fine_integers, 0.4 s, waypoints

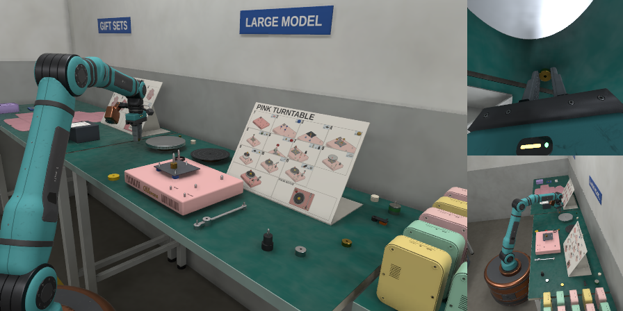R 167 826 29, 0 0 -100, -28 -96 0, 23. Base. Camera 579 -756 460, 2 95 -30, 100 -1 3
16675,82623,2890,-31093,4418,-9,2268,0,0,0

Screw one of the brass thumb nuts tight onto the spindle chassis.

22085,69367,6816,-31279,2236,73,0,16,6,0
